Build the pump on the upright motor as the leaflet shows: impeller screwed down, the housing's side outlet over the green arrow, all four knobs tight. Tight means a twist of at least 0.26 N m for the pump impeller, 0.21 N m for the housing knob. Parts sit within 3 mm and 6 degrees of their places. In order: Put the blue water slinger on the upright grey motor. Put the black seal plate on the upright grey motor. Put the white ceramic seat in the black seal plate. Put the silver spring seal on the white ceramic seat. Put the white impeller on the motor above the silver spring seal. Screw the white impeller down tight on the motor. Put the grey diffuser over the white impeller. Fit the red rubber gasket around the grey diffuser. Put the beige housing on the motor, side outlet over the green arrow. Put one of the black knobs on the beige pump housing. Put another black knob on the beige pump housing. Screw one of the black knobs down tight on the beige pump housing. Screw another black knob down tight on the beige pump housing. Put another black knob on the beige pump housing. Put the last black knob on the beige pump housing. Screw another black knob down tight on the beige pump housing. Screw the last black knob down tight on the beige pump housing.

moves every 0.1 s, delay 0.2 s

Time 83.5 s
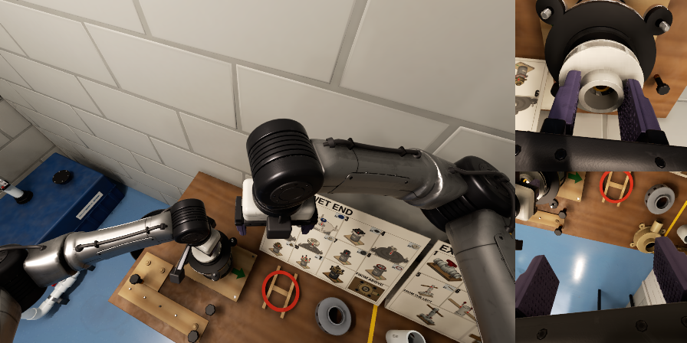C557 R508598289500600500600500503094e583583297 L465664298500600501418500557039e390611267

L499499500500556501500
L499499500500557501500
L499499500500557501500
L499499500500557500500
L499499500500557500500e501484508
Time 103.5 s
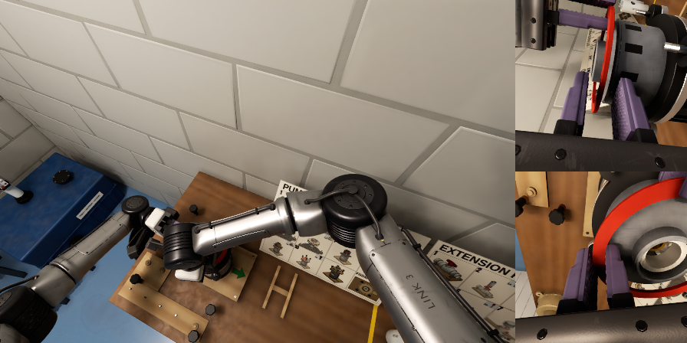C557 R465663285500600500508500600013e543595295 L454662303592500460500600500023e390627251

hold
R500500500500500501514
R500500500500500501510
hold
hold
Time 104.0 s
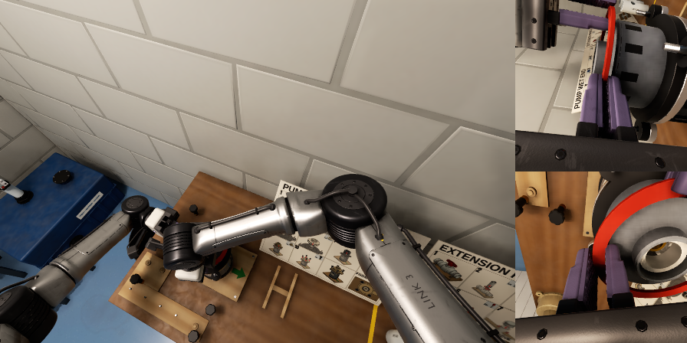C557 R465663285500600500508500600013e543595295 L454662303592500460500600500004e390627251

hold
hold
R500498500 L500500500
R500491500 L500503500
R503485500 L500506500
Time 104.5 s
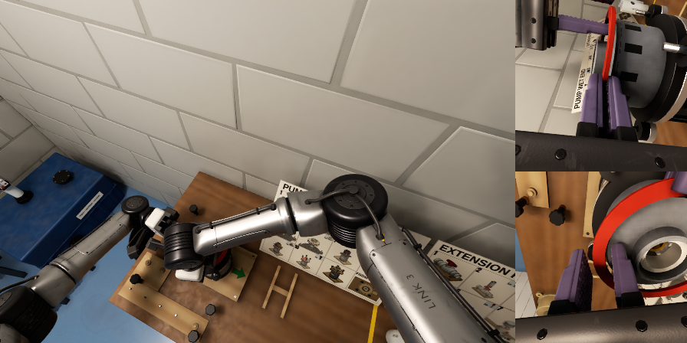C557 R465663285499600500508500600023e543595295 L454662303592500460500600500004e390627251

R519486498500502500500 L500508500
R537493495500506499500e534492507 L500509500
R550503493500509499500e545497505 L501513500501500502500
R554511492500511500500e550503501 L501516500502500504500
R555516492499511500500e552507497 L500515500502500505500
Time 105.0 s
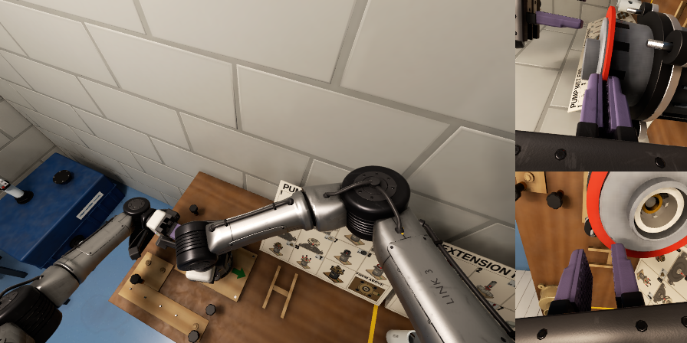C557 R475657283500600501513499599023e550591297 L454665303592500460500600500004e391628251

R555517492499511500500 L500514500501500504500
R554516492499511500500 L500508500501500502500
R550515492500510499500 L501503500
R539512495500506499500
R525508497
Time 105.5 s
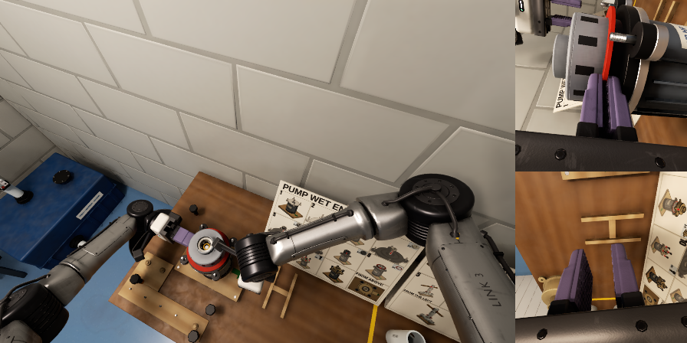C557 R503665280499600500532500595023e577595295 L454672303591506460494600503004e393630252

R512504499500501500500 L499500500
hold
hold
hold
R500500500 L500500500500500500514
L500500500500500500506
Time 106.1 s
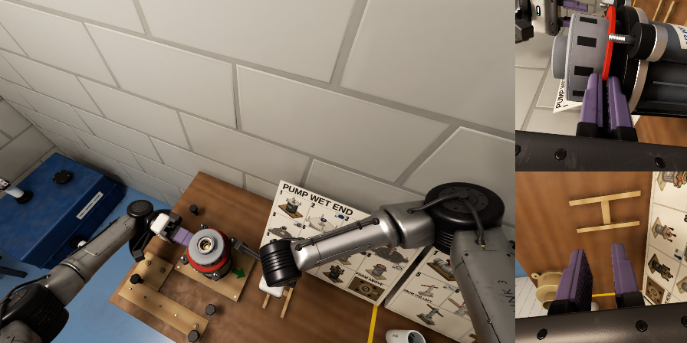C557 R512668278500600500536500593023e589596292 L454672303591507460494600503004e393630252

hold
hold
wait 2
R501500499 L499500501
R504502493 L494500503
R509504485499501500540 L486499507501500501500
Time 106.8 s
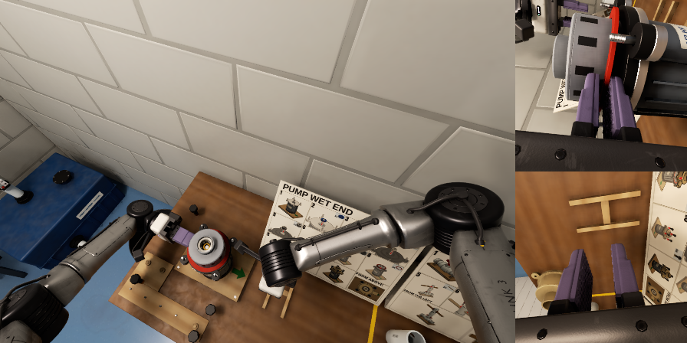C557 R512668278500600500536500593023e589596292 L454672303591506460494600503009e393630252

R516508471498503499540e510507494 L477498512503500503500
R522512461498505498540 L473497516506500506500
R526514454498506497540 L479497517512501511500
R528514452497507496540 L488498517517502515500
R529514451497508496540 L494497517519503518500
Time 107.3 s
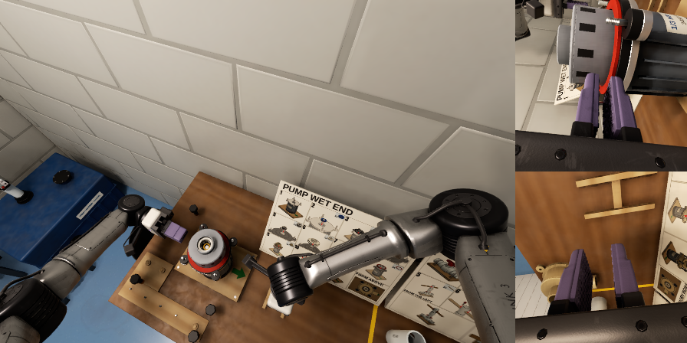C557 R519671268501600498540501592023e593599289 L445671308591512460490599507009e393627255

R529514452497508496534 L497496517519504518500
R528514451498507496500e514523480 L498496517518505518500e489479509
R528514451498507496500e513523479 L500496517518505519500
R528515452498508495500e514523476 L501495518518506519500
R528516453497508495500e521527465 L501495518517507519500
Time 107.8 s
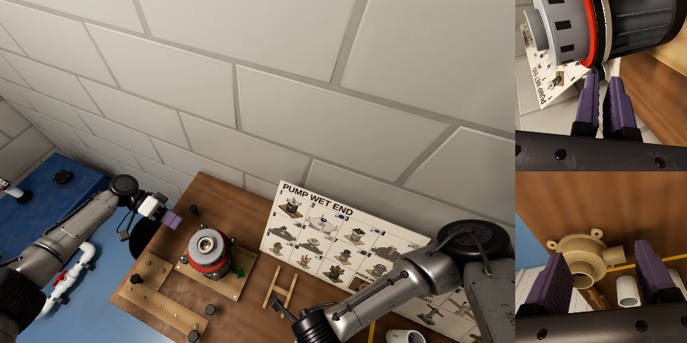C557 R534679243507600494552502586066e602611280 L442670316579550465463585538009e387617258

R527518454498506496500e526529456 L502495518517508519500
R525520458499505497500e529527451 L501496518516508519500
R517519472e520517464 L500497519515508520500
R510517486 L500498520514509520500
R503510497 L499498521514510520500
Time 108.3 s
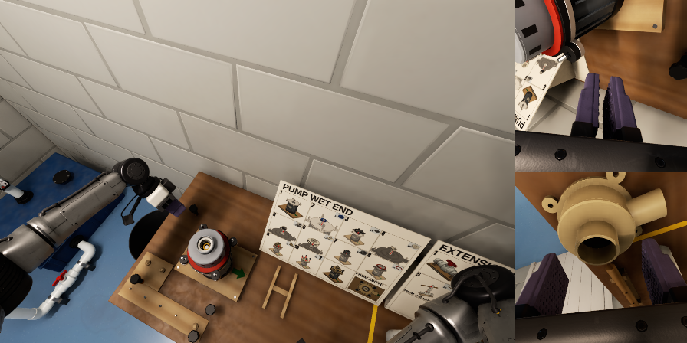C557 R548688219513598489562500579073e613625261 L442667326552582477446552566009e386608264

R501504500 L498499521513510521500
L498501521512510521500
R500500500 L498503522511509520500
L498504520508507515500
L499504516504504508500
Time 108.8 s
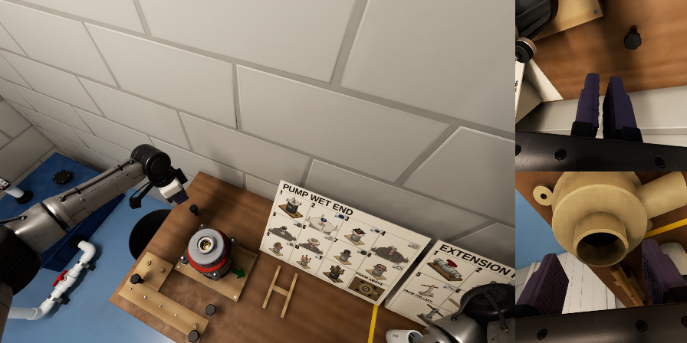C557 R551692215514598489562500578073e615627256 L441667336515599493446514583009e391602273

L499503510501501503500
hold
hold
hold
hold
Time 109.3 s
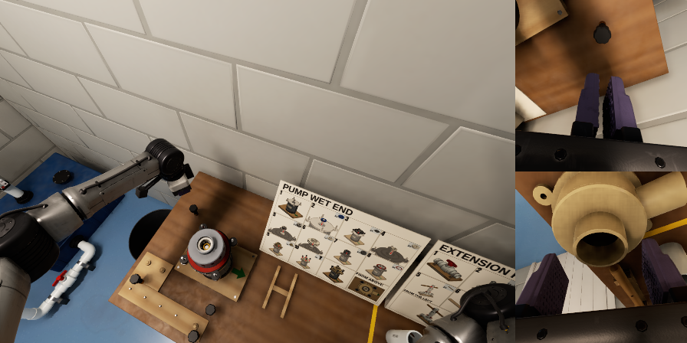C557 R551692215514598489562500578073e615627256 L441668343500600500451500587009e397601277

R501506499
R502513498e504505490
R502517497e506507484
R503518496e505506486
R502516498
R501514499500500501474
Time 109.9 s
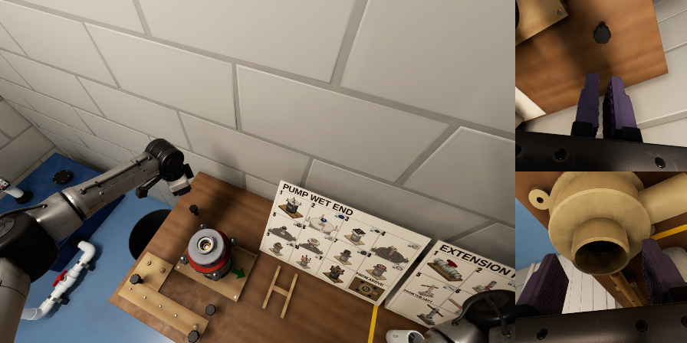C557 R551697215514598489562500578073e616629252 L441668343500600500451500587009e397601277

R501508499
R501503500500500500500
hold
hold
R500500500
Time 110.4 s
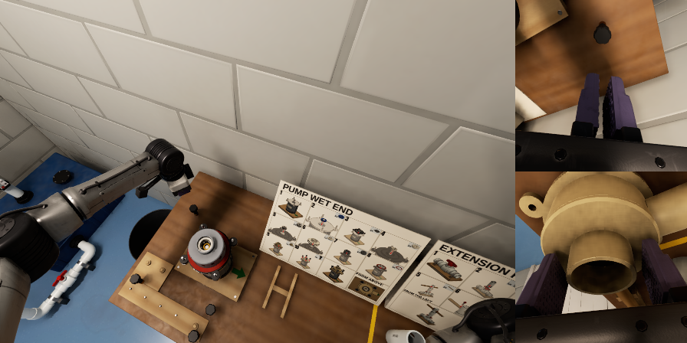C557 R552702214513598489562501578070e617630250 L441669343500600500451500587009e397601277

hold
hold
R500499500
R499492501
R496482503500501500500
R489471511500503500500
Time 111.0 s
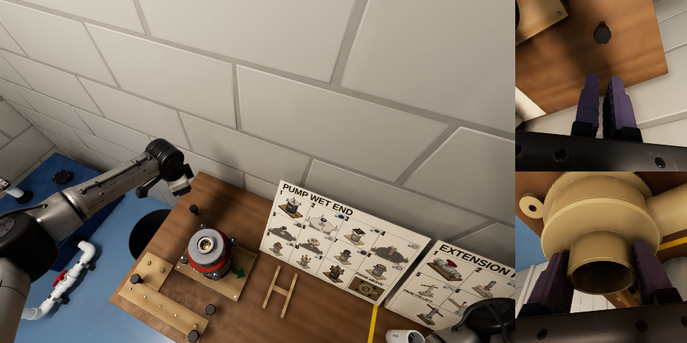C557 R552702214513598489562500578059e617630250 L441669343500600500451500587009e397601277

R481463519501506500500
R474461526501511501500e487497519
R470464529502516501500e483499521
R468467532502519501500
R466468533502521501500
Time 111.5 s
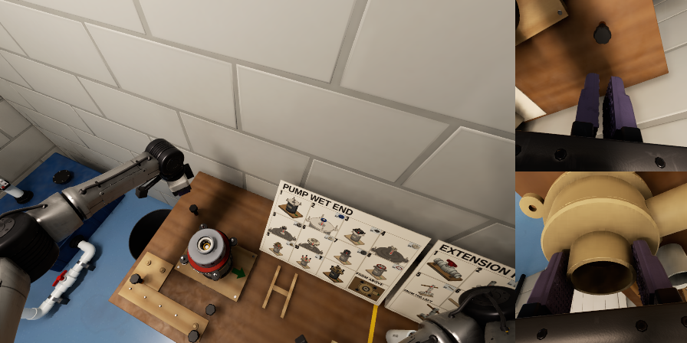C557 R543686222511599488571500570059e615628255 L441668343500600500451500587009e397601277

R466469534502521501500
R466469535502521501500
R466470535501521501500
R466470534501521501500e471495523
R465470534501521501500e470484531
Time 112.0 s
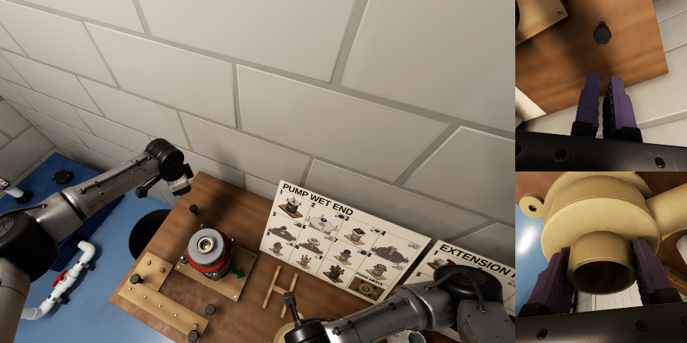C557 R526669240506599488592499539059e603629264 L441668343500600500451500587009e397601277

R465469535500521501500e470480532
R466470535500521501500e471475532
R466471535500521501500e471478527
R465471536500521501500e471481522
R464473536499522501500e472476523
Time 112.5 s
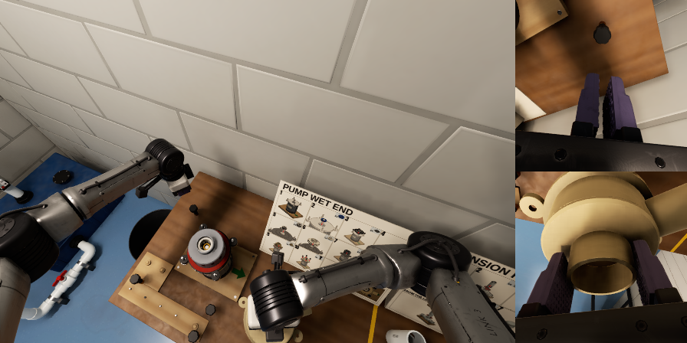C557 R507654257500599487600501502059e588622279 L441668343500600500451500587009e397601277

R463476536499521501500e471475521
R463478538499521501500
R462481538499521501500
R461485538499521500500
R461490540499519500500
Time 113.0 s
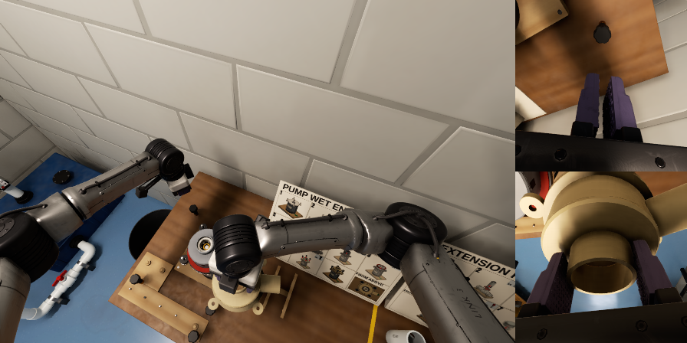C557 R488641276493599486593501463059e573611289 L441668343500600500451500587009e397601277

R461496540499516501500
R465508536499511501500
R471519529500506500500
R484524517500503500500
R495521506
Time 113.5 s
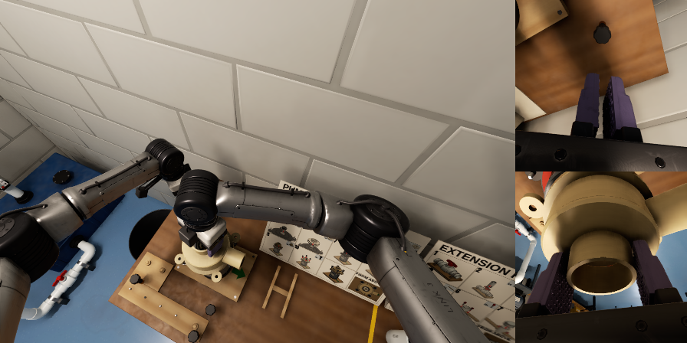C557 R468640295489598486579500439059e555608291 L441668343500600500451500587009e397601277

R501513501
R501505500
hold
hold
R501503501
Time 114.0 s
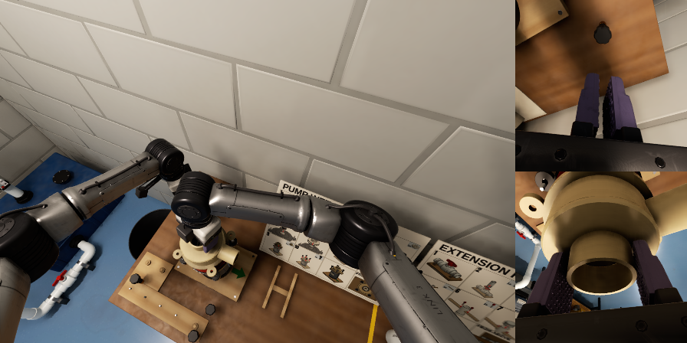C557 R466647298489598486578500438059e551610290 L441668343500600500451500587009e397601277

R500506501501500499500
R500508501
R500508500
R500512500
R500515500e501504498
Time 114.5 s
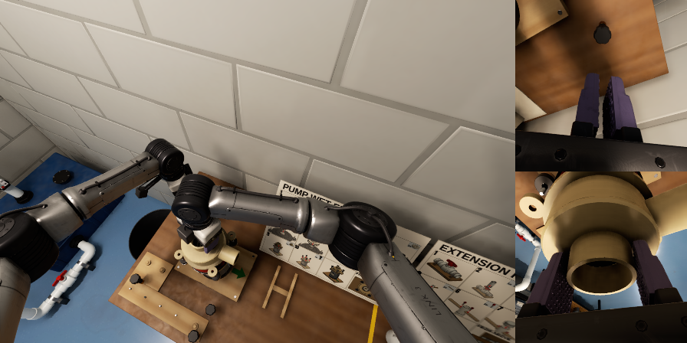C557 R466650298490599487578500438059e550611289 L441668343500600500451500587009e397601277

R500514500
R500510501
R500508500 L500499500
R500508500
R500507500
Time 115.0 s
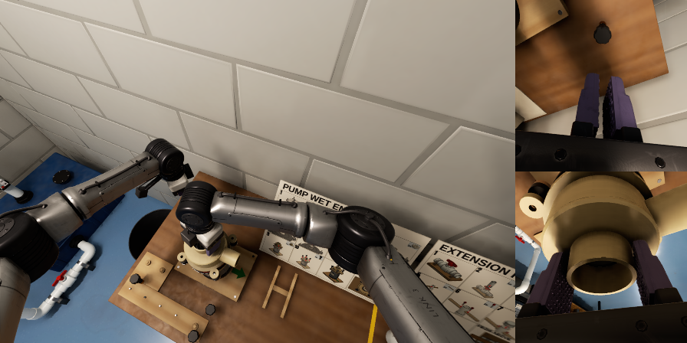C557 R466656298490599487578500438059e550613288 L441668343500600500451500587009e397601277

R500505500
R500502500
hold
R500500500
hold
R500501500500500500514
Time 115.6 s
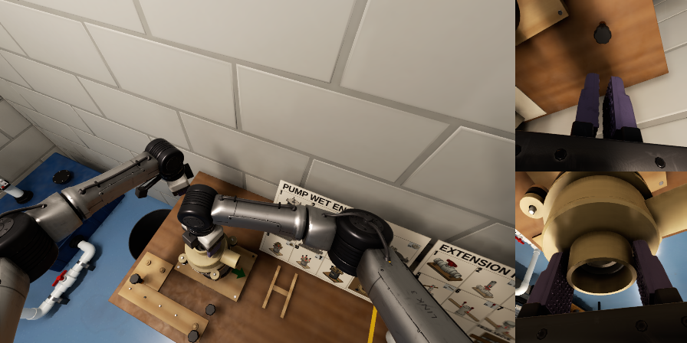C557 R466659298490599487578500438059e550615287 L441668343500600500451500587009e397601277

R500501500500500500510
hold
hold
R500498500
R500491500
R500483498
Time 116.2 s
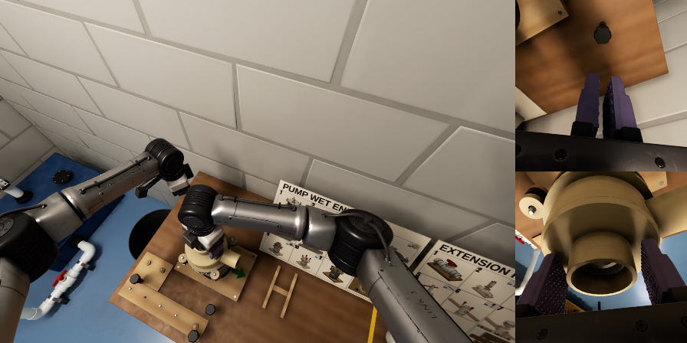C557 R466660298490599487578500438069e550615287 L441668343500600500451500587009e397601277

R500476487501499500500
R500474472502497499500
R500486457503495498500e500498501
R500504450503494498475
R501522451504493498500
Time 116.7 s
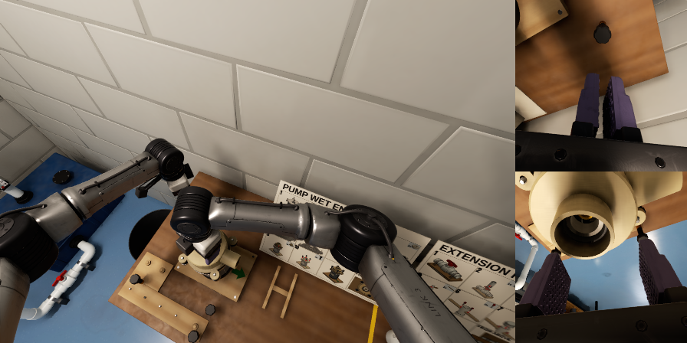C557 R466649291490599489580501440069e551613289 L441668343501600500451500587009e397601277

R500535457504493497500
R500545467503493497500
R500550475503493498500
R501553481503493498500e495519486
R501554484504493497500e493517486
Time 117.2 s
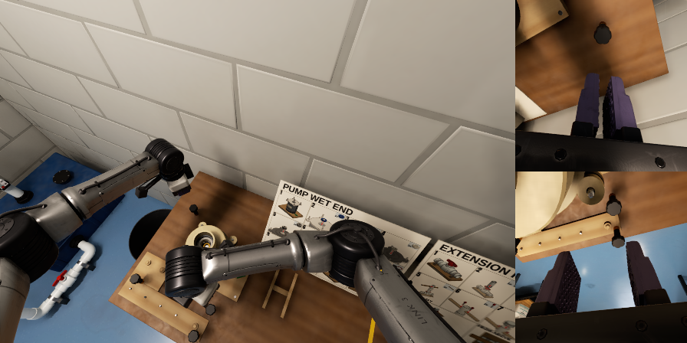C557 R466665269496600495587501450044e549620284 L440668343500600500451500587009e397601277

R500554488503494498500e493517485
R500551491502495498500e494517484
R501540495e495513487
R500525498501499500500
R500512500
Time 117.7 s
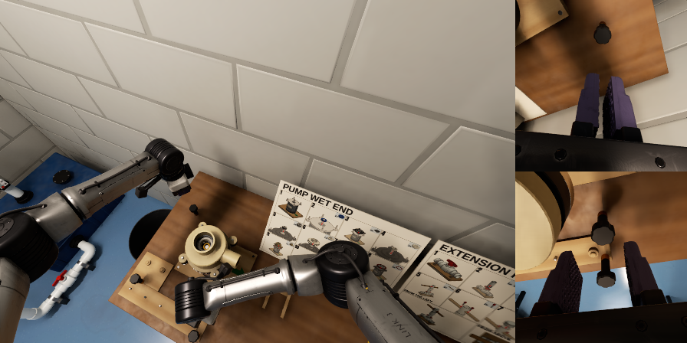C557 R467693262500600500592499460044e546630276 L441668343500600500451500587009e397601277

hold
hold
hold
R500505500
R500510499
R500514498
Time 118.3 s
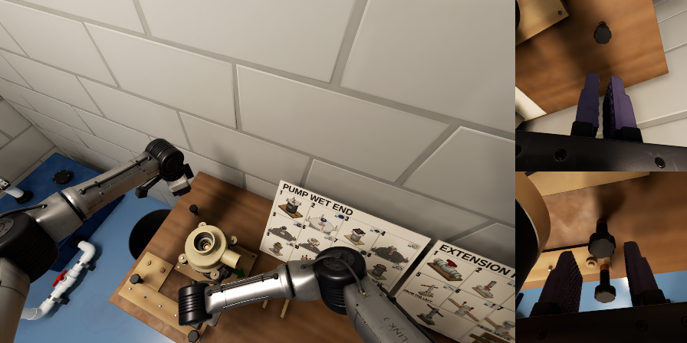C557 R467697262500600500592500460044e545632273 L441668343500600500451500587009e397601277

R500515499
R501514500
R501512500
R500507500
hold
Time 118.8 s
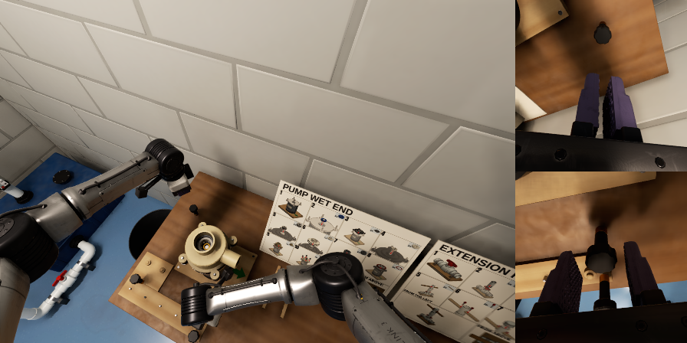C557 R467704262500600500592500460044e545635271 L441668343500600500451500587009e397601277

hold
R500499500500500500476
hold
R500500500
hold
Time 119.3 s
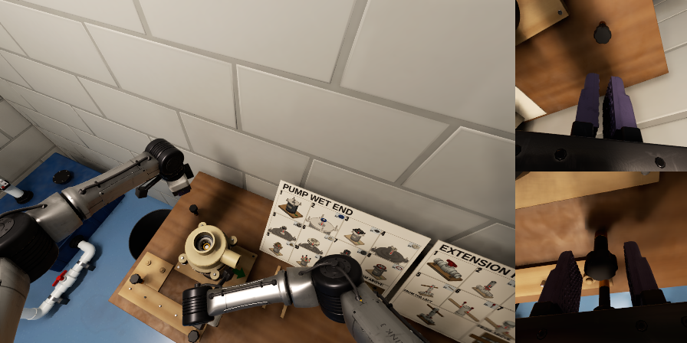C557 R467706262500600500592500460044e544635270 L441668343500600500451500587009e397601277

hold
hold
R500499500 L500501500
R500493500 L500508500500499500500
R500483500 L500517500500496501535
R500469500e503488513 L500531500500490501500
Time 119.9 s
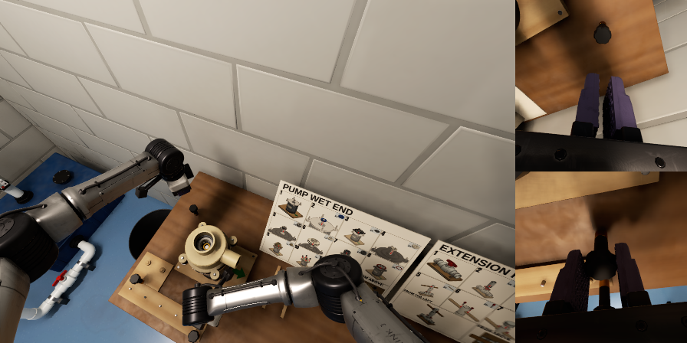C557 R467705262500600500592500460029e544635270 L441668343500600500451500587009e397601277

R500457500500498500500e503483518 L501544501501485500500
R500450501500497500500e503481518 L501550500501482500500
R500452500500497499500e501482516 L501548500501484500500
R500462500e500485512 L500538500500489500500
R500475500 L499525500
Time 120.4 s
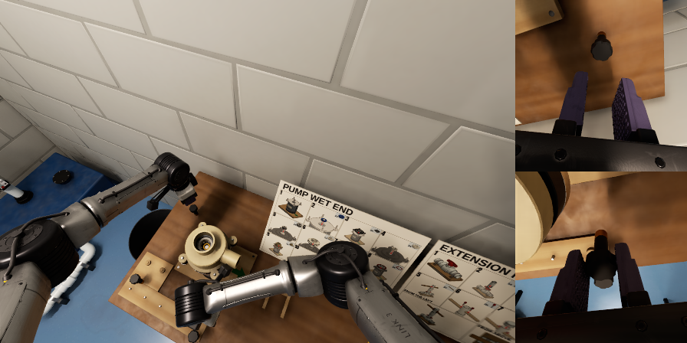C557 R467688262499600500593501462029e546629276 L441685344500600500435500576032e404609277

R500488500499499500500 L499511500
L500504500
R500500500500500500500
hold
hold
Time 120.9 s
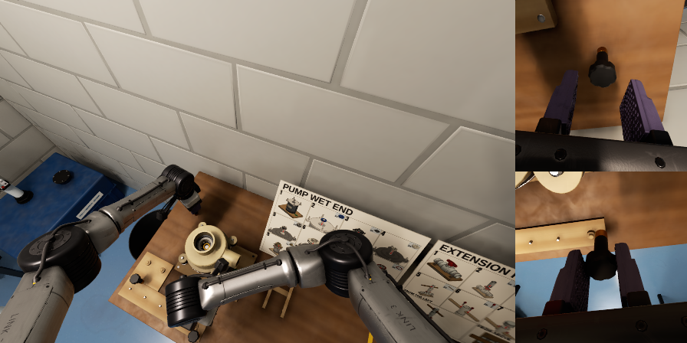C557 R467677262500600500593500464029e546625280 L441697343500600500428500569044e410615276

L499505500
L499510500
L500515500500499500500
L500516501
L500515500
